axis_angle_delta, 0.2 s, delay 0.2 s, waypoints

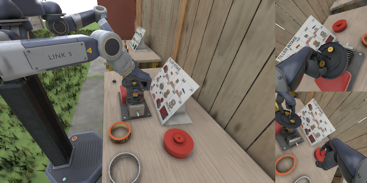R 463 -290 321, 0 0 -100, 90 43 0, 22, tips 14 21 125, 16 72 125, 7 43 74, -10 41 66, -22 39 60. L 499 46 222, -1 0 -100, -85 52 1, 15, tips 16 -26 124, 15 -69 125, 7 -44 69, -9 -40 62, -21 -39 55. Base. Camera 380 -688 606, 18 81 -56, 98 -20 1

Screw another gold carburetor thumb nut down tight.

right position: 0.0 -0.1 0.0; rotation: 0.27 -0.27 -0.93 0.7; gripper: 2.3; thumb: -0.1 -0.1 0.0; index: 0.0 0.0 0.0; middle: 0.0 0.0 0.0; ring: 0.0 0.0 0.0; little: 0.0 0.0 0.0
left position: 0.2 -0.1 0.0; rotation: 0.00 -0.01 1.00 46.2; gripper: 1.5; thumb: -0.1 0.1 0.0; index: 0.0 0.1 -0.1; middle: 0.0 0.0 0.3; ring: 0.0 0.0 0.3; little: 0.0 0.0 0.3
base: 0.0 0.0 0.0
